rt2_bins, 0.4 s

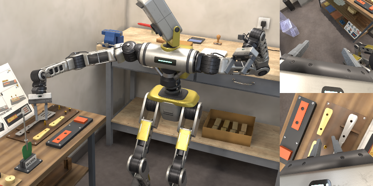R 531 -478 59, 37 27 -89, 59 -81 0, 34. L 193 366 339, 68 -29 -68, -62 -71 -32, 110. Base. Camera 1888 572 960, -85 -34 -41, -38 92 3

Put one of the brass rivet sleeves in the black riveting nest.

0 106 124 124 128 128 128 176 128 128 128 128 128 128 0 128 128 128
